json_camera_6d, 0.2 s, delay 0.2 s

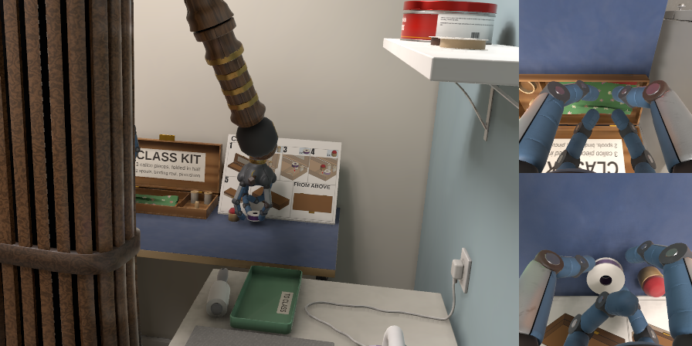R -14 137 1974, -4 97 26, -58 -23 78, 50, tips 0 -34 179, 52 0 179, 0 35 180, 26 0 113. L -480 -26 1963, -2 92 38, -81 21 -55, 34, tips 0 27 179, 27 0 179, 0 -27 179, -27 0 179. Base. Camera 673, 4 -97 -25
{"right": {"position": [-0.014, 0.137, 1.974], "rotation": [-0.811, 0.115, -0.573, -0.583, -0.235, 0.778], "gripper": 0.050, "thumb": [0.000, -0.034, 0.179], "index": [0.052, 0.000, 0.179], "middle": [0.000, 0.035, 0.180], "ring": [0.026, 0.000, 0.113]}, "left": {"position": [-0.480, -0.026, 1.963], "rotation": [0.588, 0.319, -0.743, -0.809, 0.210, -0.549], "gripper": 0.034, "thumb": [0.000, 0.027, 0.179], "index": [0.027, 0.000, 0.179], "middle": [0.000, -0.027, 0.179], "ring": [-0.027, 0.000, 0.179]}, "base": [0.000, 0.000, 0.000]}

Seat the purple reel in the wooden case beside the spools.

{"right": {"position": [-0.050, 0.097, 1.969], "rotation": [-0.798, 0.117, -0.592, -0.602, -0.221, 0.767], "gripper": 0.033, "thumb": [0.000, -0.023, 0.175], "index": [0.052, 0.000, 0.178], "middle": [0.000, 0.021, 0.174], "ring": [0.026, 0.000, 0.113]}, "left": {"position": [-0.480, -0.026, 1.963], "rotation": [0.588, 0.320, -0.743, -0.809, 0.210, -0.549], "gripper": 0.034, "thumb": [0.000, 0.027, 0.179], "index": [0.027, 0.000, 0.179], "middle": [0.000, -0.027, 0.179], "ring": [-0.028, 0.000, 0.179]}, "base": [0.000, 0.000, 0.000]}
